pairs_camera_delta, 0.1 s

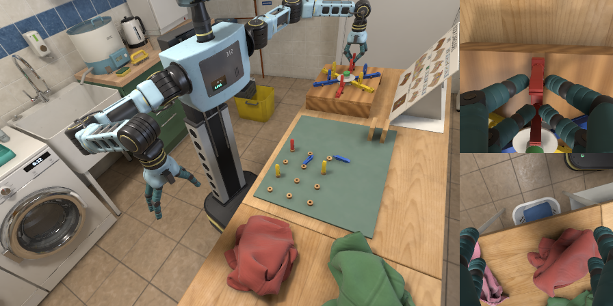R -150 114 687, 19 71 68, 71 -58 40, 112, tips 19 -66 131, 19 66 131, -19 66 131, -19 -66 131. L 617 -475 1259, 16 72 68, 85 25 -46, 15, tips 19 16 129, 19 -15 130, -19 -8 131, -19 10 131. Base. Camera 776, -19 -71 -68

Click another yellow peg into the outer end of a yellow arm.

R: position x=+0 y=+0 z=+0 index index_x=+0 index_y=+0 index_z=+0 middle middle_x=+0 middle_y=+0 middle_z=+0 | L: position x=-5 y=-15 z=-15 grip=+3 thumb thumb_x=+0 thumb_y=+1 thumb_z=+1 index index_x=+0 index_y=-2 index_z=+0 middle middle_x=+0 middle_y=-8 middle_z=+0 ring ring_x=+0 ring_y=+7 ring_z=+0 | base forward=+0 left=+0 turn_left=+0.0
